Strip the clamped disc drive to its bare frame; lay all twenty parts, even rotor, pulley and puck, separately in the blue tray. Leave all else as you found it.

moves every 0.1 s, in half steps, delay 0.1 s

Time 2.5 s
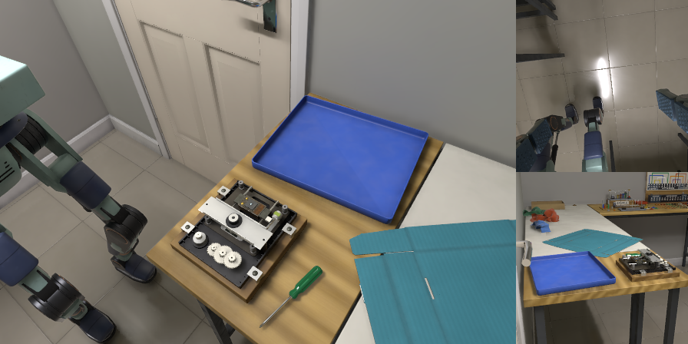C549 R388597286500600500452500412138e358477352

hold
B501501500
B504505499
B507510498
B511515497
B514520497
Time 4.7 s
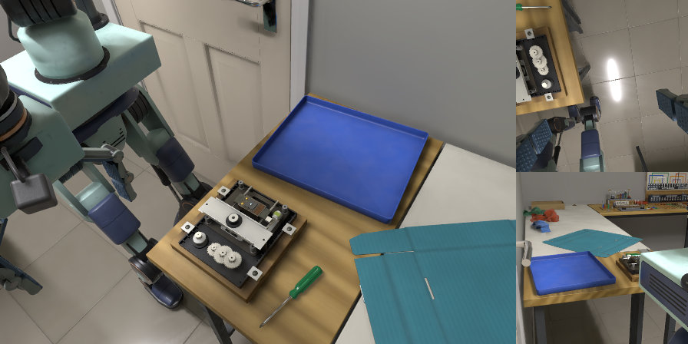C549 R443597310500600500446500416138e418477378

B507509498
hold
hold
hold
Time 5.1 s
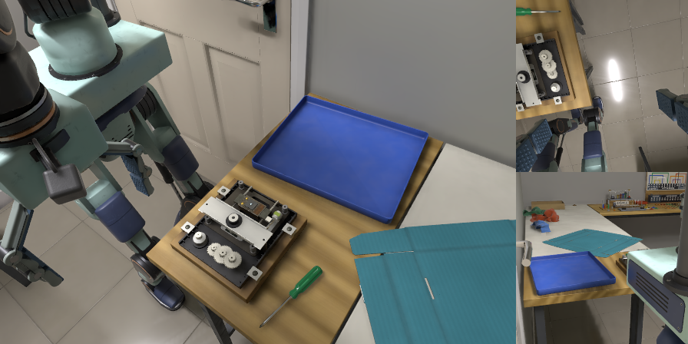C549 R448597312500600500446500416138e422477379

hold
hold
R510502508500490500460
R523502517500476500460
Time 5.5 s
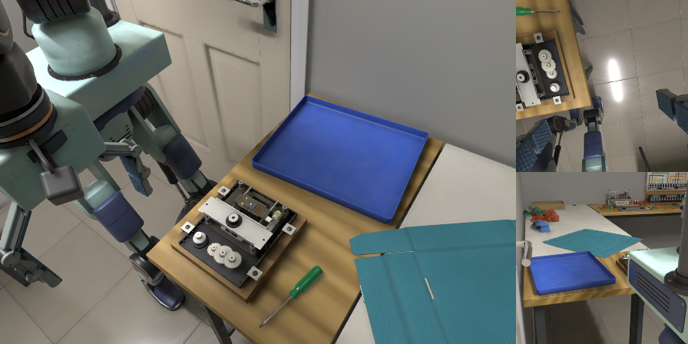C549 R447597311500600501446500416138e422477379

R540504527500460500460
R552506537500446500460
R557508540500442500460
R557508540500440500460
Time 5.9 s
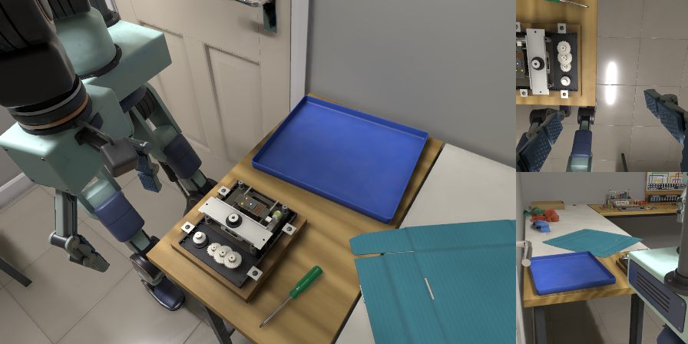C549 R455598317500600501472500404108e423477381

R557510540500440500460
R557512542500440500460
R557514540500440500468
R557518540500440498500
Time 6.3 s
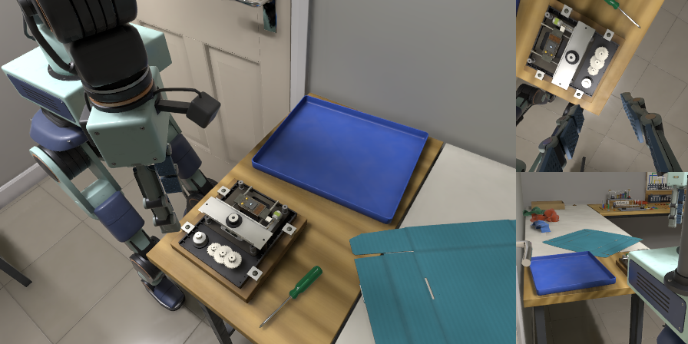C549 R467600326499600500517500401050e426477382

R557522540500440498500
R552526537500442500500
R545534532500444500500
R535540525502450500500
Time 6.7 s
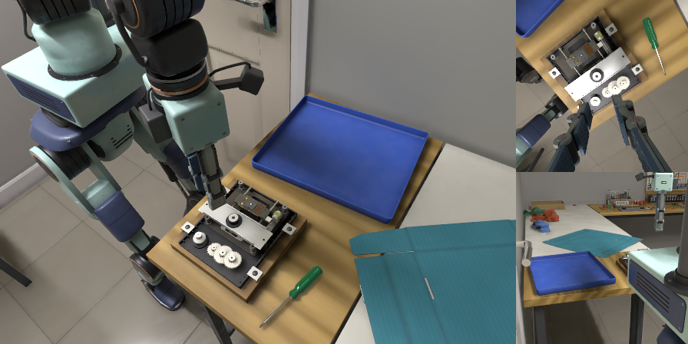C549 R479605335500600500559500419032e430479381

R522534513501462498500
R510524506500478498500
R500512502500490500500
hold
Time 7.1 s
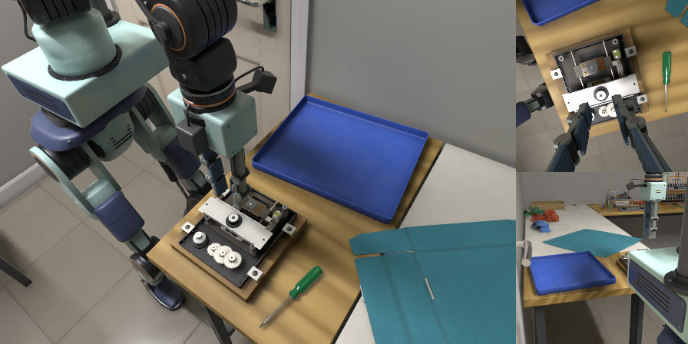C549 R485612338500600500579500439032e433481376

hold
hold
R498508499
R495522497
